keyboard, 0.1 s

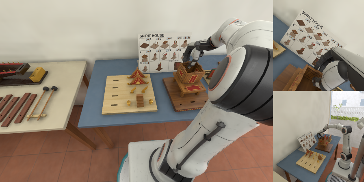R 343 451 598, -1 100 0, -12 0 99, 23, tips 21 45 176, 34 89 178, 9 89 178, -14 57 94, -30 56 85. Base. Head -4 51. Camera 615, 0 78 63, 100 0 0

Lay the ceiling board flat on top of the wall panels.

> r11
